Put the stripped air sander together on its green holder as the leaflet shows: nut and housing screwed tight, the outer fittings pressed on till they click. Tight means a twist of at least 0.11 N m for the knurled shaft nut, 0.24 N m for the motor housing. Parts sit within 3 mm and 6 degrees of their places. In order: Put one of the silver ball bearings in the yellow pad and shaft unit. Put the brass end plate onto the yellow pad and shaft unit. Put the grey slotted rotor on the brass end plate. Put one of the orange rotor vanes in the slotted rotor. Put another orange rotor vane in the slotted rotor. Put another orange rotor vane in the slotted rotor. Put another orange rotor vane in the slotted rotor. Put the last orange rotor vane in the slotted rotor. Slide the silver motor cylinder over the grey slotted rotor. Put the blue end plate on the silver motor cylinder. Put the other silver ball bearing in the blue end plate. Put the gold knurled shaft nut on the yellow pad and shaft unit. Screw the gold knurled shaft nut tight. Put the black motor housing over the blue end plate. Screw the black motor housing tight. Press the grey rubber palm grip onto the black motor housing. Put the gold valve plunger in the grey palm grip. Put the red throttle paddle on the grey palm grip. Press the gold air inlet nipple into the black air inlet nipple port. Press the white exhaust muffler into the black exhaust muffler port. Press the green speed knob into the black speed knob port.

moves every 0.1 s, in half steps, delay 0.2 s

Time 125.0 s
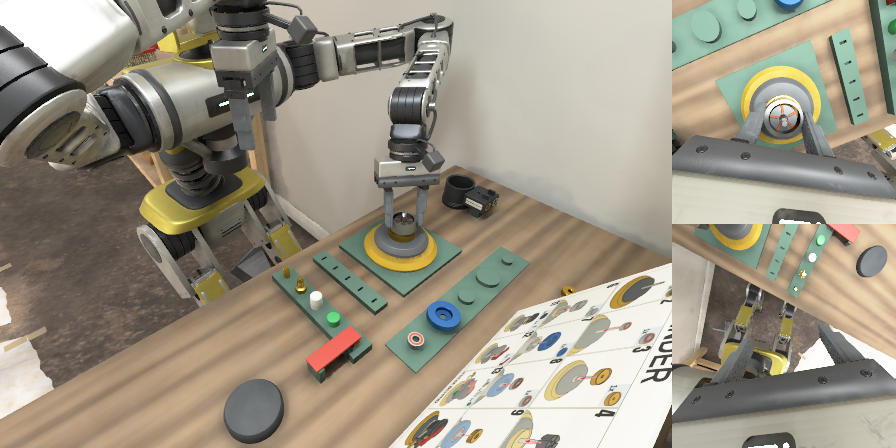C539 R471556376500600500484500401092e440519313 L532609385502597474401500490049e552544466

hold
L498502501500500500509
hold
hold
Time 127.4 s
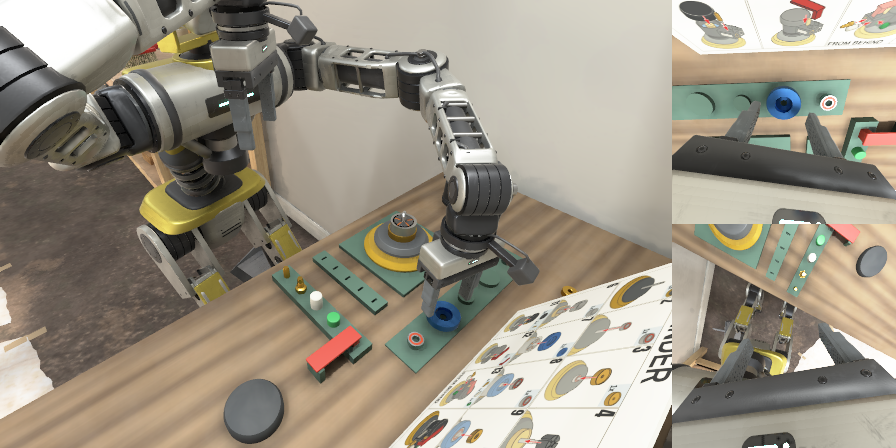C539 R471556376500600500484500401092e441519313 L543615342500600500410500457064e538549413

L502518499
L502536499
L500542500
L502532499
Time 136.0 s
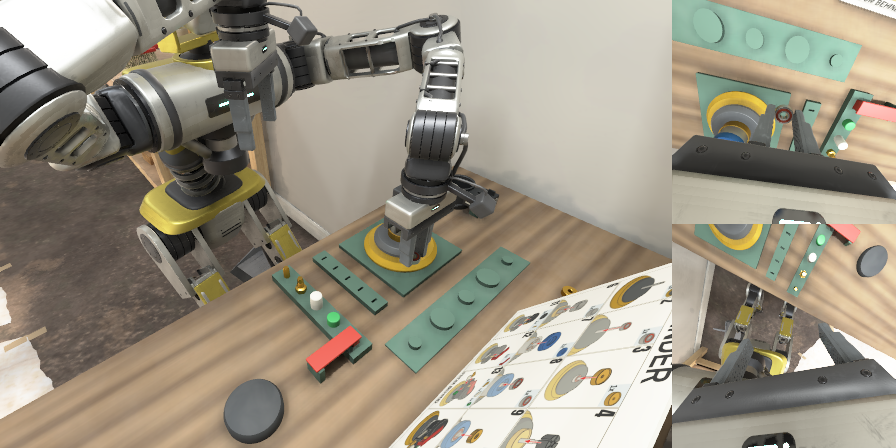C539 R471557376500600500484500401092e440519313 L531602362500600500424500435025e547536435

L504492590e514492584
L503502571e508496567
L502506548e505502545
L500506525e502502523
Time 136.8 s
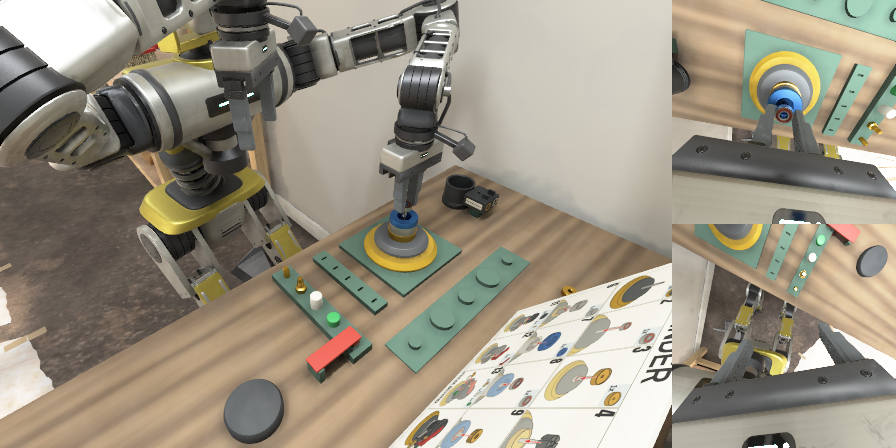C539 R471556376500600500484500401092e440519313 L531599386500600500424500435025e551534455

L501522497
L501524497
L500520500
L500512500
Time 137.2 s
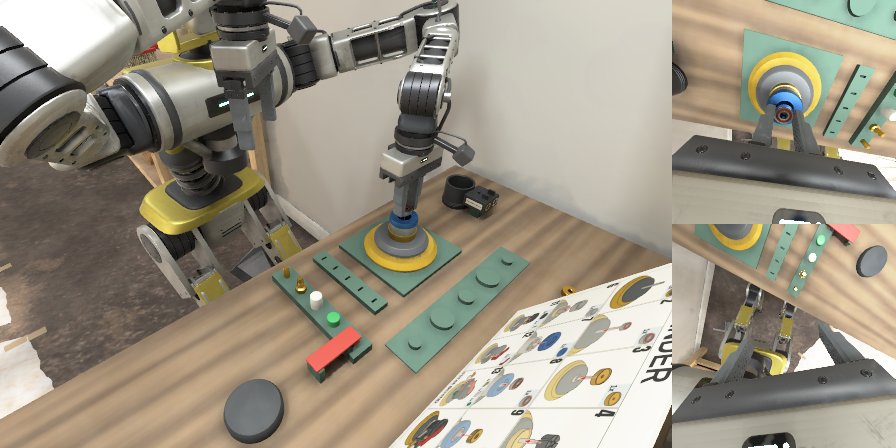C539 R471556376500600500484500401092e440519313 L532602386500600500424500435025e551535455

hold
hold
hold
L501500502500500500509
hold
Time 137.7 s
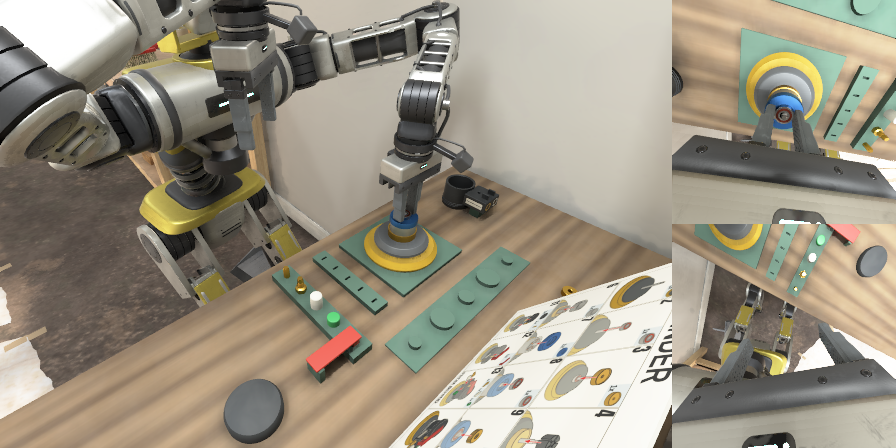C539 R471556376500600500484500401092e441519313 L532604386500600500424500435025e551537454

hold
hold
L501488497
L505466496
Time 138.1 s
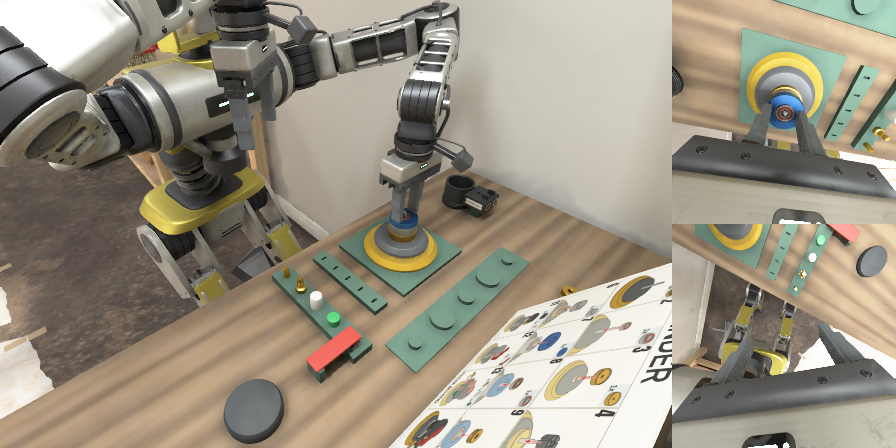C539 R471556376500600500484500401092e441519313 L532604386500600500424500435034e551537454

L526466489499494496500
L561490475494486489500
L585514464493482486500e499500485
L593524462495480485500
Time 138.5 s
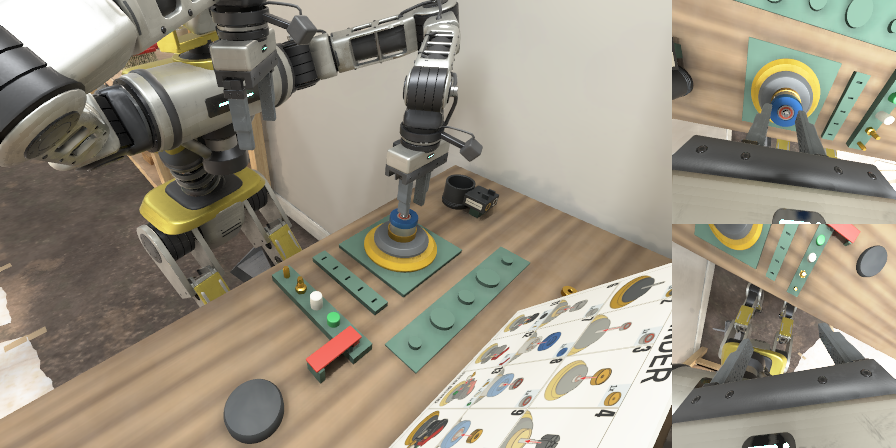C539 R470556376500600500484500401092e440519313 L538599383503600499427502431034e551535454

L594524459493480486500
L594528459493482486500
L594528459490482484500
L594526461490482484500e498514469
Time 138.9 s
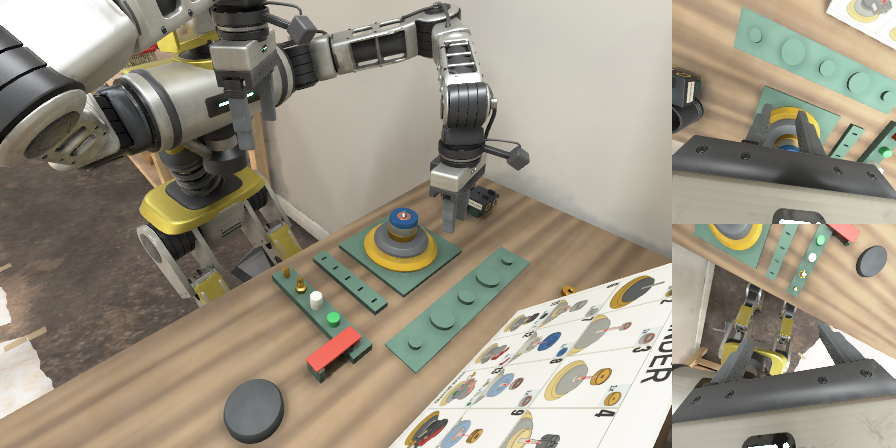C539 R471556376500600500484500401092e441519313 L558604375514599495438505422034e551538449

L594524461490482484500
L594524459488482485500
L594526459488482485500
L594526459488482485500
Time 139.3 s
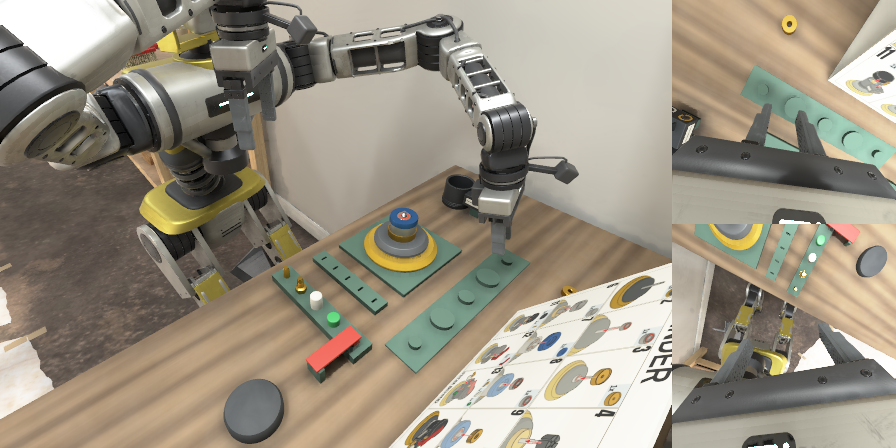C539 R471556376500600500484500401092e441519313 L575609368524597492448506415034e551541443

L592524460488482485500
L586524462487482487500
L574520468488486489500
L553514475492490490500
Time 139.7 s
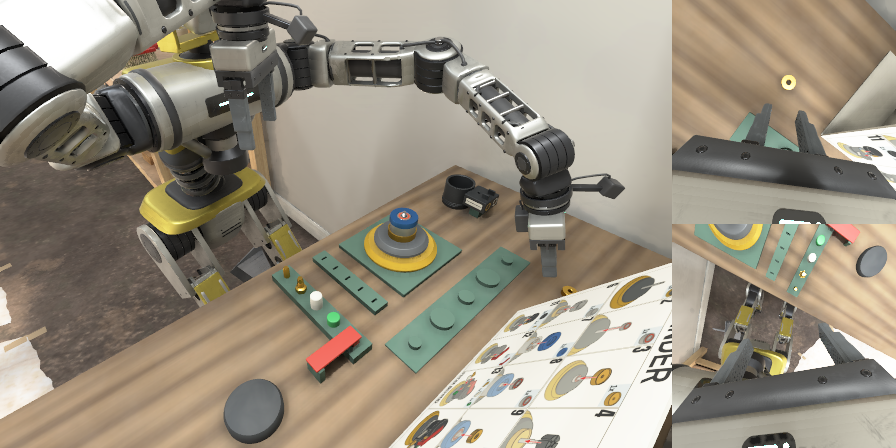C539 R471556376500600500484500401092e441519313 L597614359535593488462502407034e548550429

L533508484495494493500
L514504491
hold
hold
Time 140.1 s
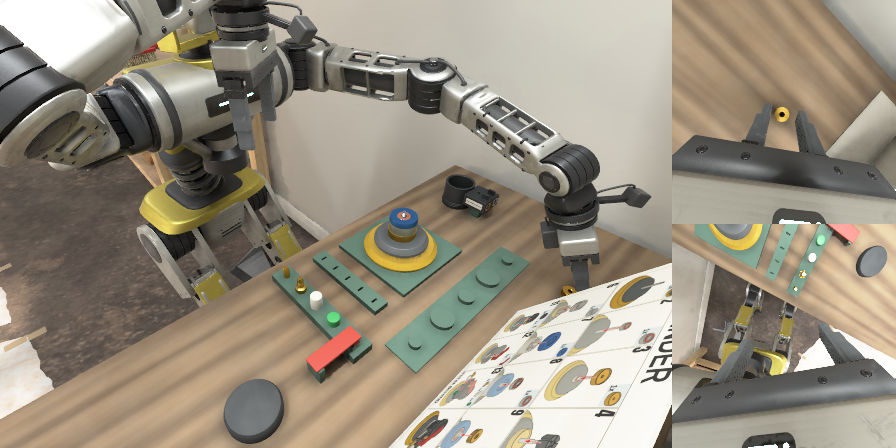C539 R471556376500600500484500401092e441519313 L605616355540591487467500406034e544555422

hold
L500518500
L500536500
L500540500
L500532500e494512496
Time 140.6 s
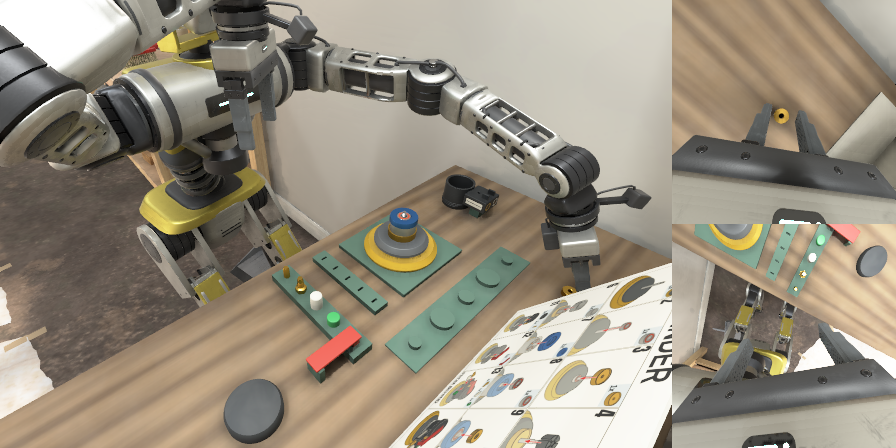C539 R471556376500600500484500401092e441519313 L605618355540591486467500406034e544556422

L500520500e495504498
hold
hold
hold
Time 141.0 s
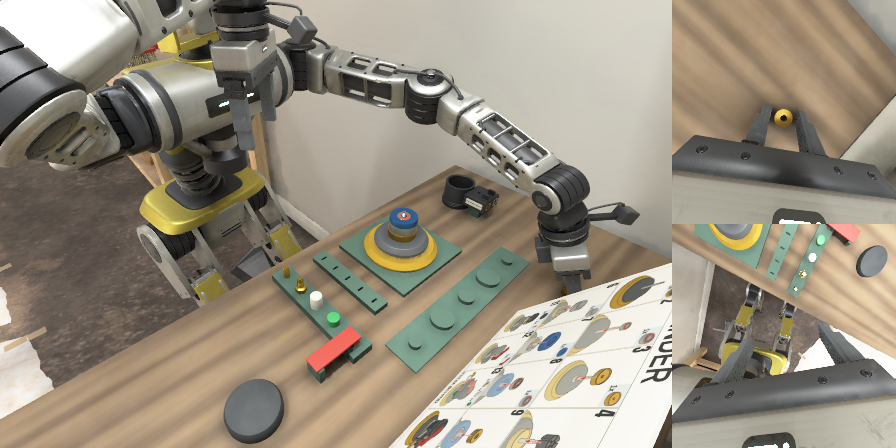C539 R471556376500600500484500401092e441519313 L605625355540591486467500406034e543559421

L500502500500500500486
hold
hold
hold
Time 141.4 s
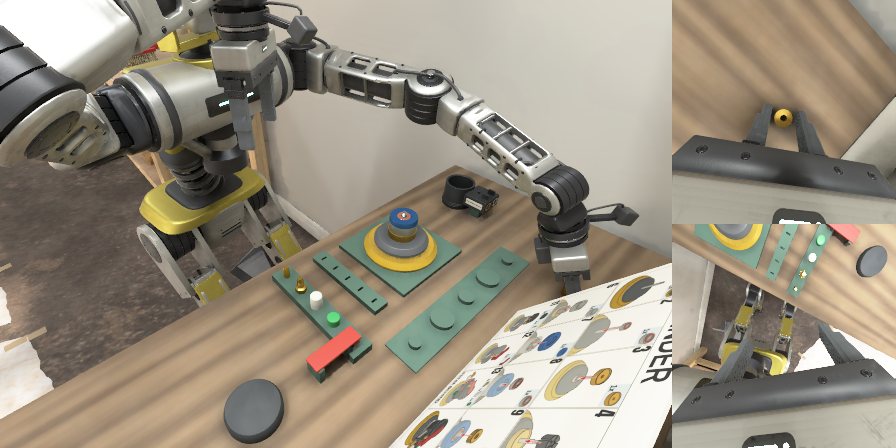C539 R471556376500600500484500401092e441519313 L605625355540591486467500406023e543559421

L494488502500502500496
L487468505501506502500
L470454512501512502500
L446458523501522504500
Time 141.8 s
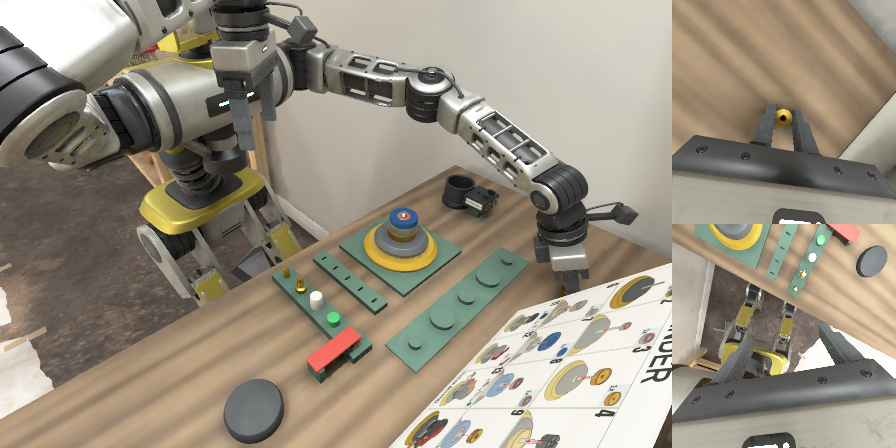C539 R471556376500600500484500401092e441519313 L604622356540591486465500406024e545557423

L428464531504530505500
L417464535504536505500e522454581
L411462535502538506500e515456575
R500500500 L409462536502538506500
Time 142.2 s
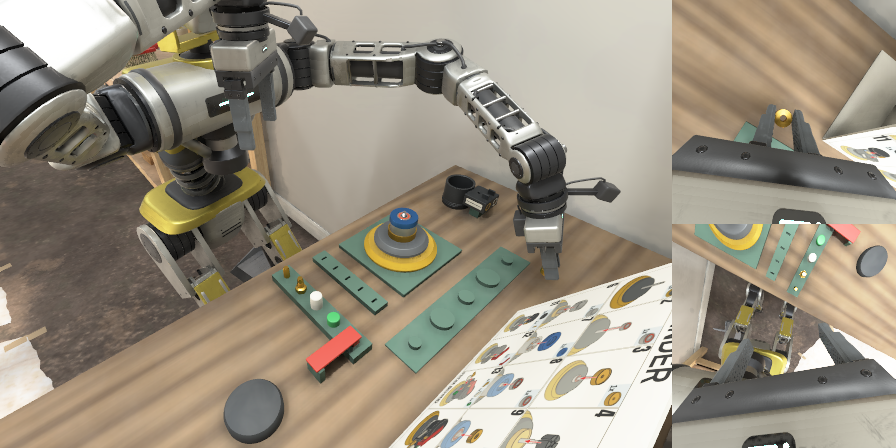C539 R471557376500600500484500401092e441519313 L590614361534592480447501415024e551547440

L409462538501538504500
L409460538501538502500
L409460536501538502500
L411462535501538502500e496480554
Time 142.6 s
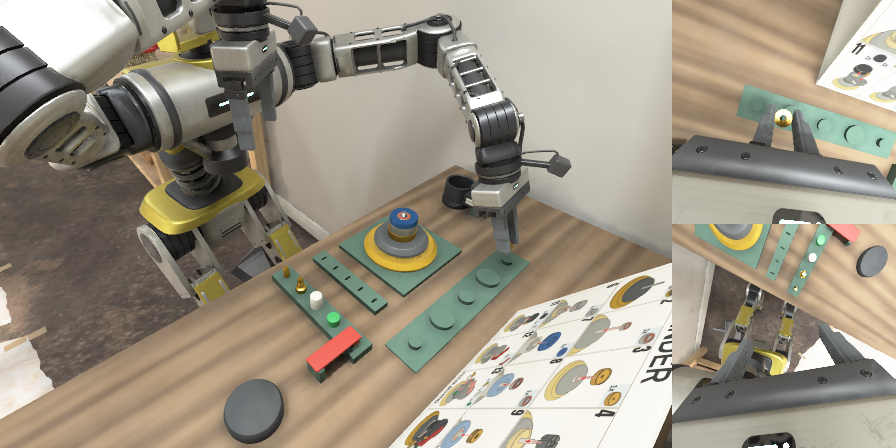C539 R471557376500600500484500401092e441519313 L571605369526592472426500433024e552541456

L409466536498538501500e493482553
L407472536498538501500e493488553
L407482536498538501500e494496549
L409492536496538499500e493504541
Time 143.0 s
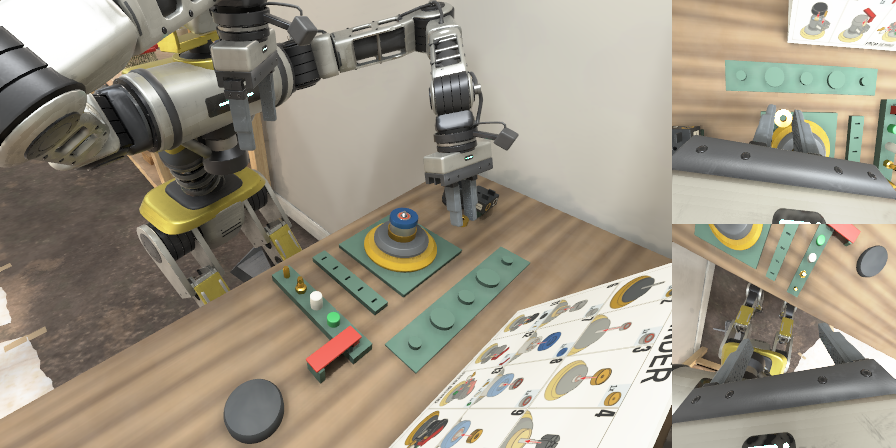C539 R471557376500600500484500401092e441519313 L551598377517592465410500456024e551537467

L416500533496534499500e494504538
L437504526497524499500
L461504516497516499500
L481504507
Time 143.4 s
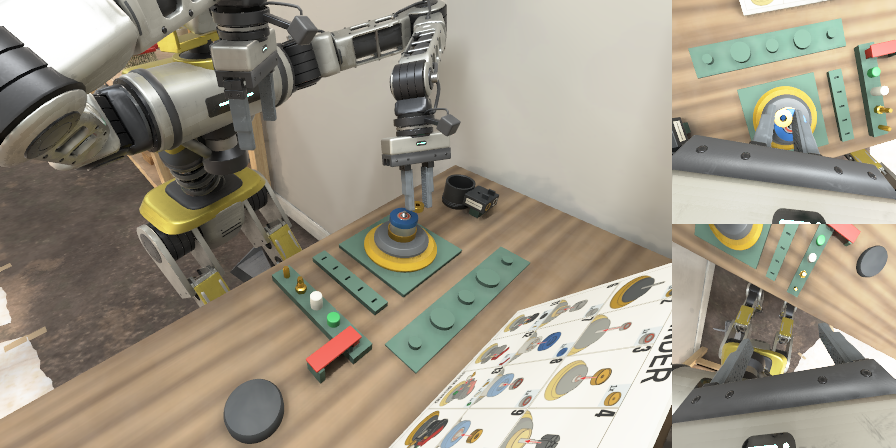C539 R471556376500600500484500401092e441519313 L534597384509591459402500478024e549538475

hold
hold
L500508500
L499514498
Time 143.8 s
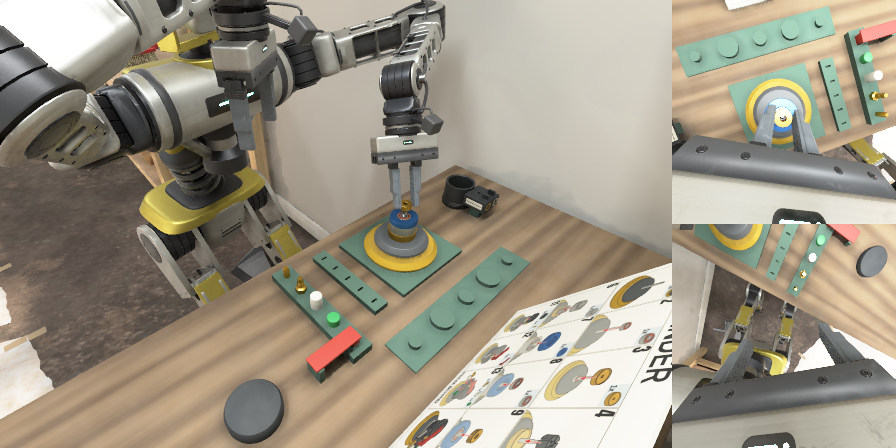C539 R471557376500600500484500401092e441519313 L532598385508590458402500481024e549538476

L499516498
L500514500
L500508500
hold
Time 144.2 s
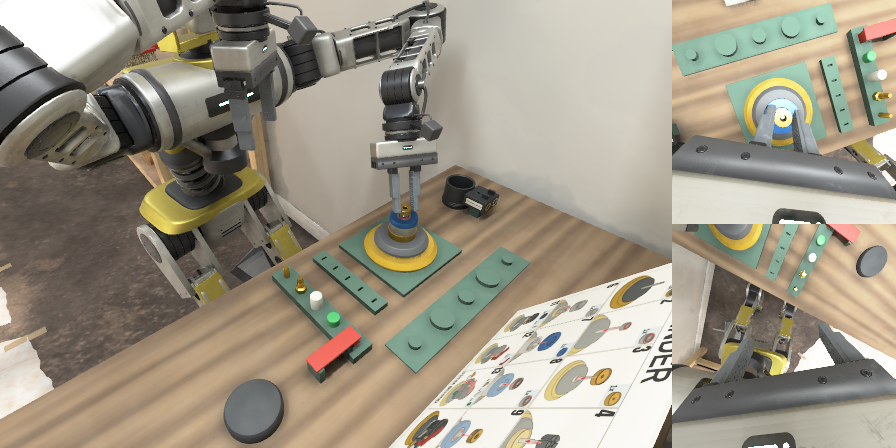C539 R471557376500600500484500401092e441519313 L532601384508590458402500481024e550540475

hold
L498502501503500501510
L498502501503500501508
L498502501500500500500
hold
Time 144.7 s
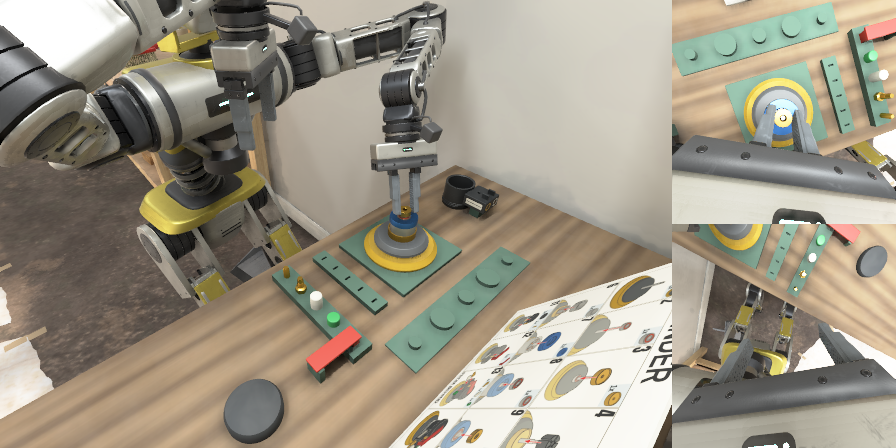C539 R471557376500600500484500401092e441519313 L532601384508591459402500481034e550540475

L501500502504500501500
L501498502516500503500
L501500502527500505500
L501502502534500507500
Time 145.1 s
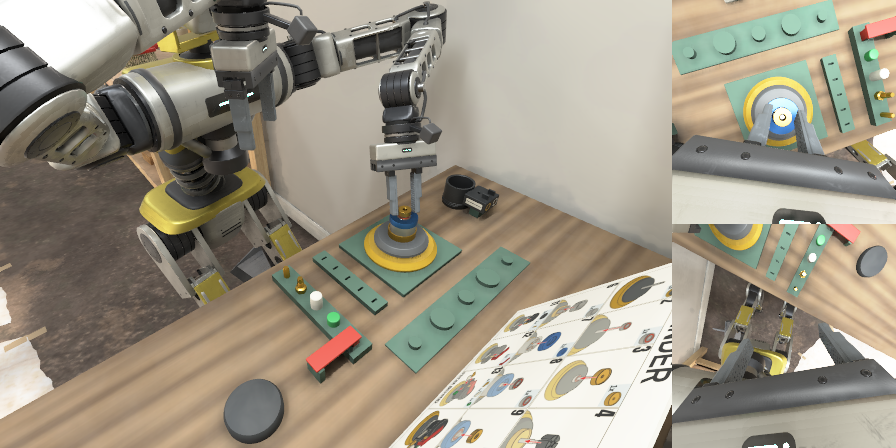C539 R471556376500600500484500401092e441519313 L531601385508591460402500481032e550539474

L501502504538500506500
L499502504538500506500
L497504503532500506500
L499504503523500505500
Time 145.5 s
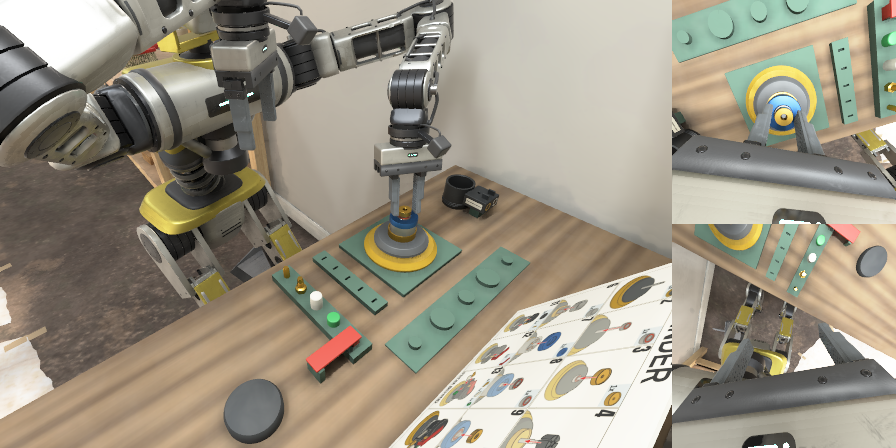C539 R471557376500600500484500401092e441519313 L532601385503599485402500481032e551535460

L501504502514476504500e497490478
L501502502505432502500
L500500500500400500500
L500500500500390500500e496484499
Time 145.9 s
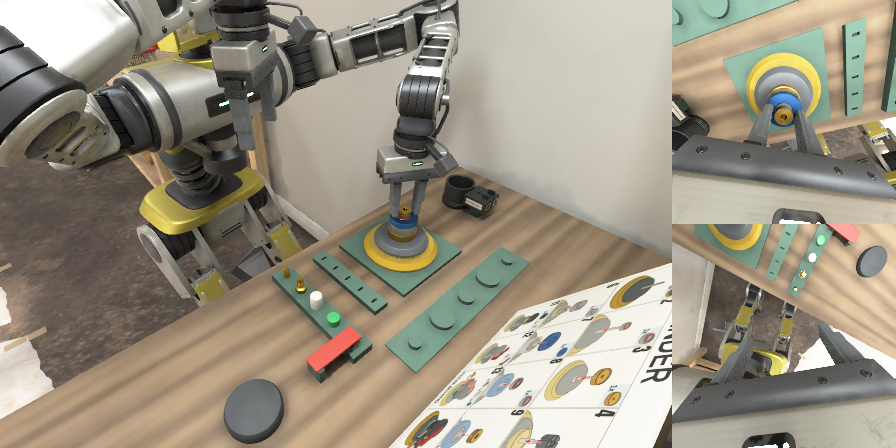C539 R471557376500600500484500401092e441519313 L531602386500600500403500475032e550534454

L500500500500390500500
L500498500500388500500
L500500500500388500500e495484498
L500500500500388500500
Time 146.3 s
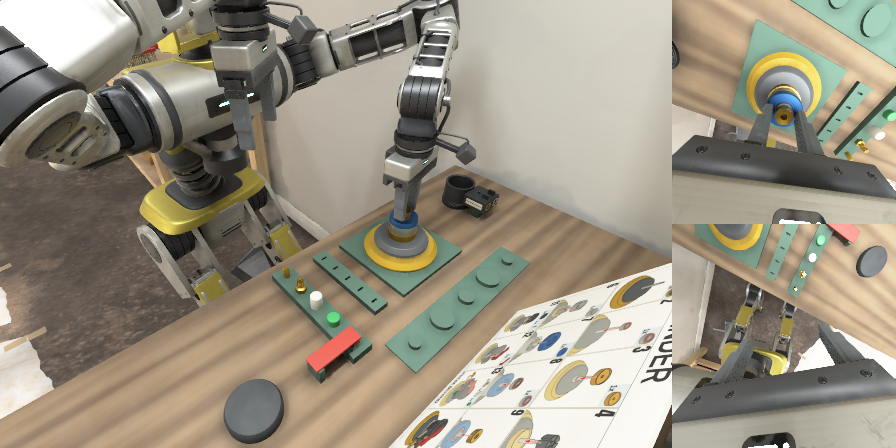C539 R471556376500600500484500401092e441519313 L531602386500600500457500410032e549531454

L500500500500388500500
L500500500500388500500e492480496
L500500500500388500500
L498498501500388500500
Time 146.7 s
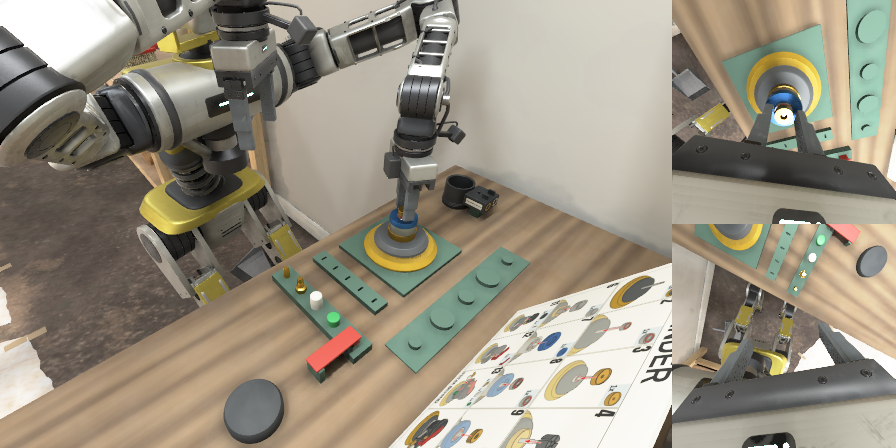C539 R471557376500600500484500401092e441519313 L531602386500600500537500407032e548527453

L500500500500388500500e492484496
L500500500500388500500
L500500500501388502500e492480494
L500500500501390502500
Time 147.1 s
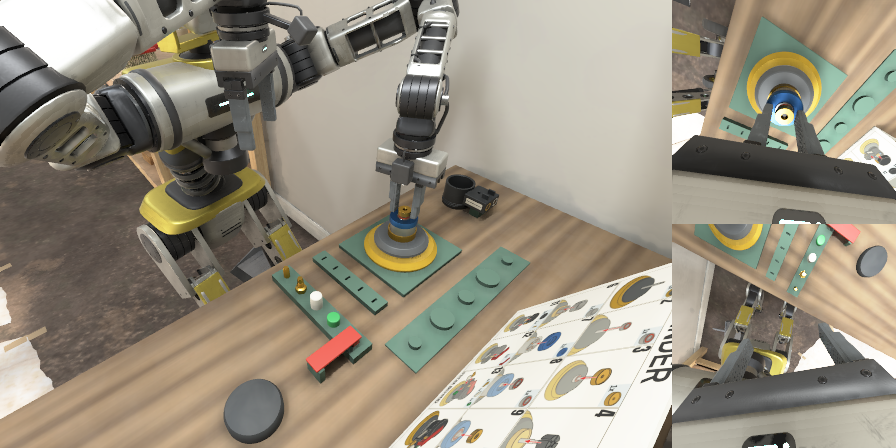C539 R471557376500600500484500401092e441519313 L531602386500600500593499464032e547523452

L500500500500390500500e489478493
L500500500500388500500
L500498500500388500500e498498501
L500500500500388500500
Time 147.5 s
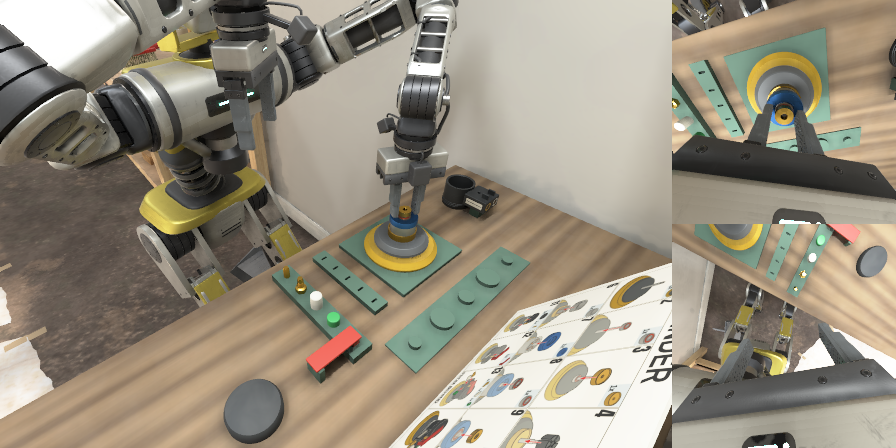C539 R471557376500600500484500401092e441519313 L531602386500600500590500543032e544519451

L501500502500388500500e503506503
L498500501500388500500
L498500501500388500500
L500500500500388500500e500500500
